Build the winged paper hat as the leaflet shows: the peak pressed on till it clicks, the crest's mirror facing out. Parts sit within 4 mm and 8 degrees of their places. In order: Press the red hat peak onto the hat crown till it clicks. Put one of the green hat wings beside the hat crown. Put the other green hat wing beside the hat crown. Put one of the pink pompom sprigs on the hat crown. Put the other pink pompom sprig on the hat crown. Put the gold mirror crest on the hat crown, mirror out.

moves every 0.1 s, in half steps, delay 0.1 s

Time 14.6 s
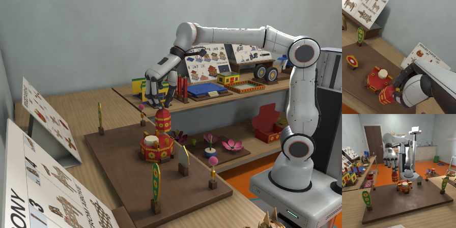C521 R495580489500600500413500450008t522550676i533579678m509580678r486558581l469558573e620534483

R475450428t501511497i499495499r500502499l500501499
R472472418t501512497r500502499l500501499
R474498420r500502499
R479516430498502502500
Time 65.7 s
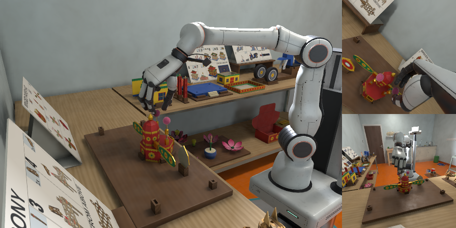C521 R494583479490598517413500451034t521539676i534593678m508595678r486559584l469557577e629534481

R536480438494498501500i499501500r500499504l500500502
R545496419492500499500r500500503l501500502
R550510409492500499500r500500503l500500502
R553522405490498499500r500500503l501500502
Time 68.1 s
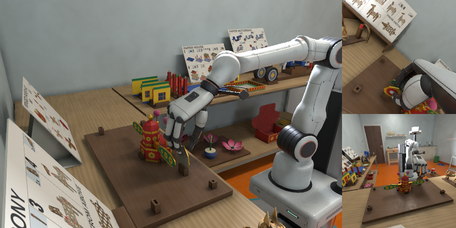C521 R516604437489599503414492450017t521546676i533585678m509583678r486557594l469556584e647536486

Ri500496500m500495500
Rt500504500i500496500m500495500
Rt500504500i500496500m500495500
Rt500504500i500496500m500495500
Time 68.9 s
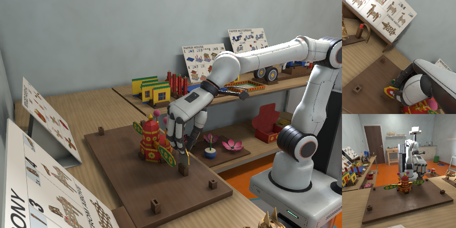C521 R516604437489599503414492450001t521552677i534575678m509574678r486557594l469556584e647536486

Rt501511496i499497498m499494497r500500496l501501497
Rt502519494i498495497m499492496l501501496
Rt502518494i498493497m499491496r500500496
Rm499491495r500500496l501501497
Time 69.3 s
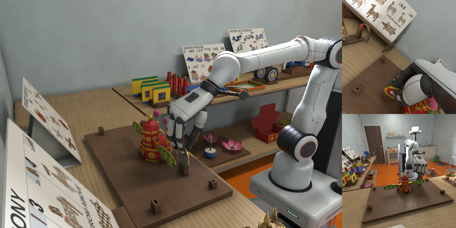C521 R516604437489599503414492450000t521555676i533575678m509573678r486557590l470556581e647536486

Ri499492497r500500496l501501497
Rr500500496l501501497
Rr500501496l500501497
hold
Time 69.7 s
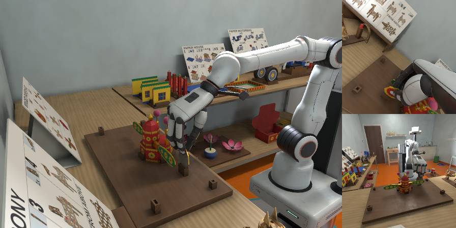C521 R516604437489599503414492450000t521555676i534575677m508573678r486557585l470558576e647536486

Ri498493497r499501496l500501497
hold
R500492500r499501497l500501497
R500484500
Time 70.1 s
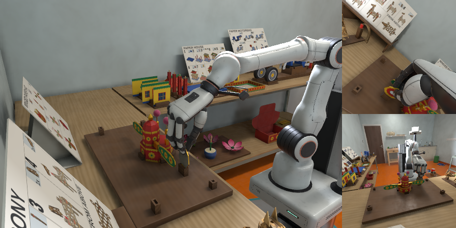C521 R515603437489599503414492450000t521555676i533575677m508573678r486558582l469559574e647536486

R502472502r500502498
R500460502
R499442506
R497426512t501517494r499502499
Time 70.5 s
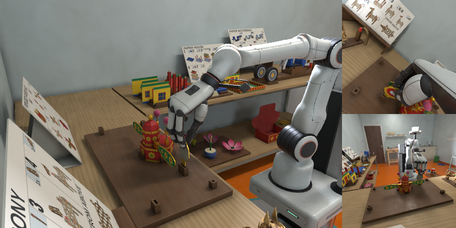C521 R515595438489599503414492450000t521555676i533575677m508573678r486560580l469559572e648536486

R494414523
R491410533
R487418551
R481430570
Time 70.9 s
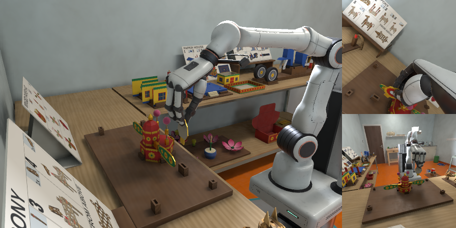C521 R514576445488599503414491450000t521555676i533575677m508573678r485561579l469559572e646535484

R476458585502502498500
R473486595
R473518597
R474542589
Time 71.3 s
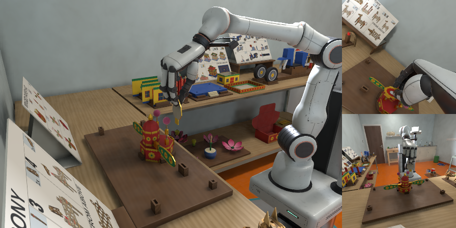C521 R509572464489599503414492450000t521555676i533575677m508573678r485561579l469559572e642535480

R481562570
R487570551
R493562529
R498546516
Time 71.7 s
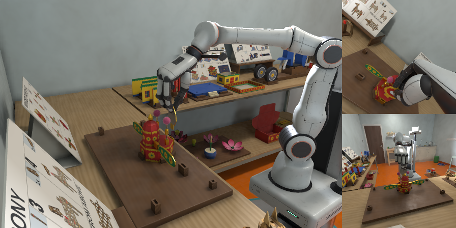C521 R506585476490599502413492450000t521555676i533575677m508573678r485561579l469559572e640534479

R499530506
R500516502
hold
hold
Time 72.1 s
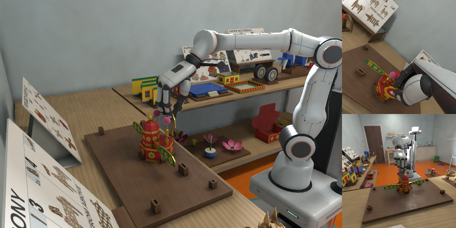C521 R505590477489599503413492451000t521555676i533575677m508573678r485561579l469559572e640534479

hold
R500500500
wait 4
R500500500502498500500
R500502500502494500500
R498506500500492498500
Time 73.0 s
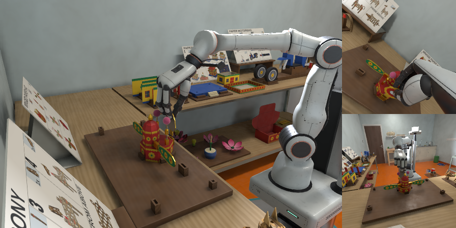C521 R505590477489599504414493449000t521555676i533575677m508573678r485561579l469559572e640534479

R498506500500492496500
R498506500502494496500
R498508500502496498500
R500508500
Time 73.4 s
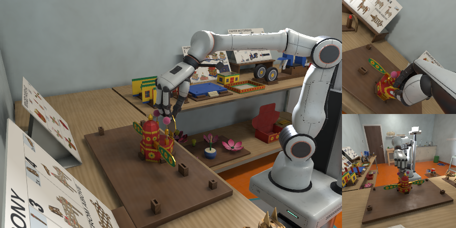C521 R505592477491600504417495445000t521555676i533575677m508573678r485561579l469559572e637534479

R500510500
R500508500
R502510500
R502510500
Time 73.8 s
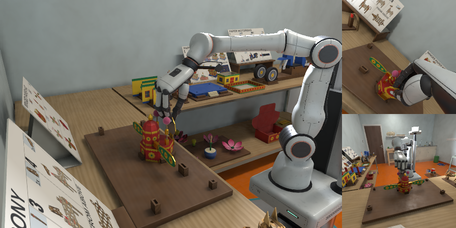C521 R505594477492600504417495445000t521555676i533575677m508573678r485561579l469559572e637534479

R500510500
R500508500
R502508500
R502508500
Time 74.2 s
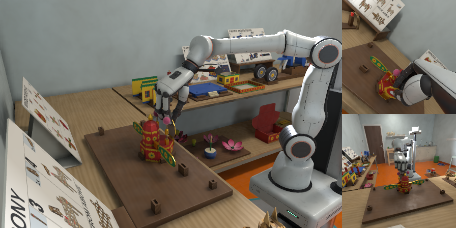C521 R505596477492600504417495445000t521555676i533575677m508573678r485561579l469559572e637534479

R500508500
R500506500
R502504500
hold
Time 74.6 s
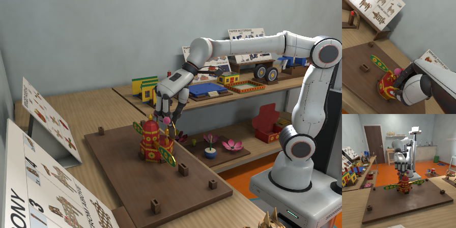C521 R505598477492600504417495445000t521555676i533575677m508573678r485561579l469559572e637534479

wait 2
R500500500t500508498i499496499m500495498
Rt499500500i500499500m500499500
Rt500499500i500501500m500501500
Rt500499500i500502500m500502500
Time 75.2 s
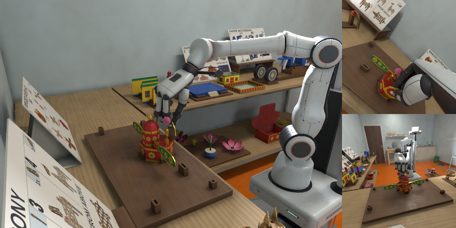C521 R505598477491600504417495445000t521553677i534576678m509574678r485561579l469559572e637534479

R502494502t500499499i500503499m500503499
R502486502t500498500i500503500m500503500
R502474502t500491500i500509500m500512500r500498505l501497503
R502464502t500486501i500514501m500516501l501497505
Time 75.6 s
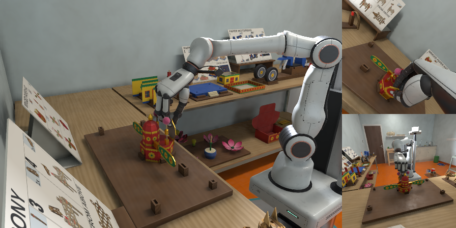C521 R505596477491600504417495445005t521552676i534579677m509577678r485561579l469559572e637534479

R503452506t500482501i500516501m500518500r501496506l501497508
R501440512t500484500i500517500m500516500r500499507
R494432521504502500500t500491500i500511500m500511500
R487428529506504497500r500500506l500500502
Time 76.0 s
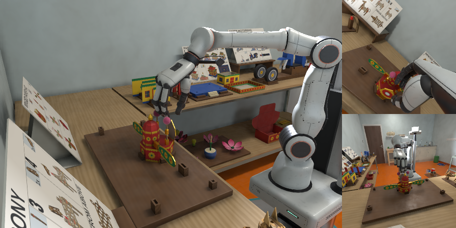C521 R505585479491600504417495445045t521532677i533599678m509599678r486557588l470556580e636534479

R480424538506506497500r500500503l500500503
R474422547506508497500r500500503
R476430542506508497500r500500502l501500502
R479444534506506499500
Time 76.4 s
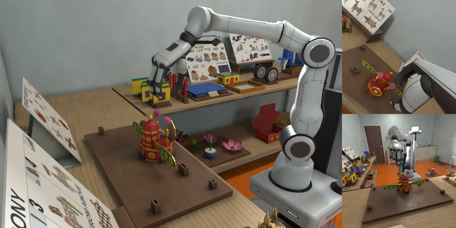C521 R501568488493599509414499449051t521530677i534602678m509602678r486557593l469556583e626534481

R486460525506504499500l501500501
R493476515
R497488506
hold
